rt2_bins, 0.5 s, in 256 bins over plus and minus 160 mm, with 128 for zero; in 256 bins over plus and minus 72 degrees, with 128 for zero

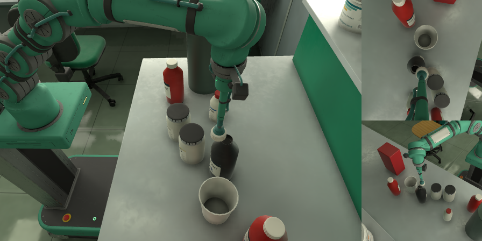R 727 -183 237, -1 0 -100, -95 -30 1, 0. Camera 668 -566 746, -7 63 -77, 100 5 -5

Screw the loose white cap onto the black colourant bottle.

0 146 128 117 128 128 128 255
